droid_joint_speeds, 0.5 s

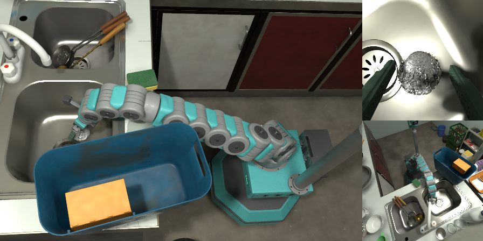R joints -33 19 20 1 -24 29 -154, 815 -41 627, 34 -11 -93, -56 -82 -11, 80. Torso joints 199. Camera 597 539 1816, -12 -45 -88, -99 7 10

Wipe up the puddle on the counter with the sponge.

[0.48, -0.02, -0.27, -0.08, 0.26, 0.15, 0.37, 0.00, 0.001]
